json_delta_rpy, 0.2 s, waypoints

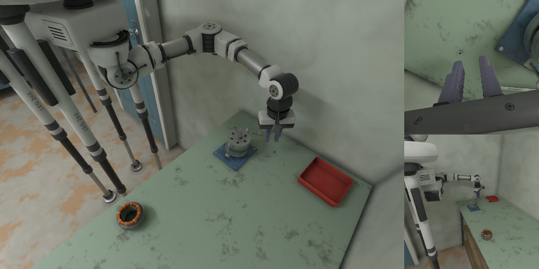R 787 128 98, 13 3 -99, -92 -38 -13, 22. Base. Camera 751 -406 624, -29 61 -74, 90 44 1

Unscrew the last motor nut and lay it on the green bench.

{"arm": {"position": {"x": -19.1, "y": -14.4, "z": 23.9}, "rotation": {"roll": 3.2, "pitch": 0.1, "yaw": -22.0}}, "base": {"forward": 0.1, "left": -0.1, "turn_left": 0.0}}
